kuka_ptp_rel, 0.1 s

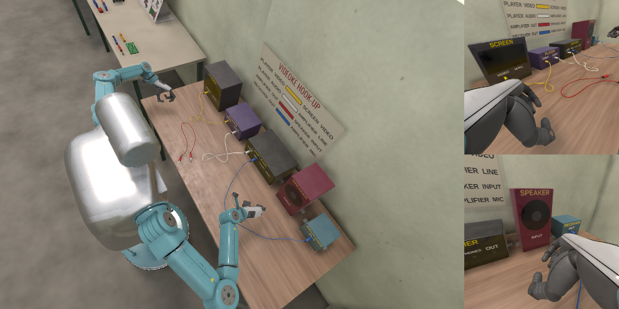R joints 42 70 -62 129 9 -62 133, 493 -279 116, 45 46 -77, 71 -71 0, 15, tips 18 26 106, 17 68 108, 7 44 74. L joints 21 76 -30 58 138 -72 -53, 391 518 77, -20 -52 -83, -93 36 0, 15, tips 17 -26 106, 17 -68 108, 6 -43 74. Torso joints 290. Base. Camera 100 -453 1196, 35 36 -86, 85 -52 13

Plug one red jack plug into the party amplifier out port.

R: PTP_REL {A1 -0.08, A2 0.18, A3 0.01, A4 -0.10, A5 0.00, A6 0.32, A7 0.10}
L: PTP_REL {A1 -0.34, A2 0.30, A3 0.05, A4 0.58, A5 0.22, A6 0.38, A7 0.14}
L: GRIP(15.5)
SET_base({forward 0.0, left -7.2, turn_left 0.01})
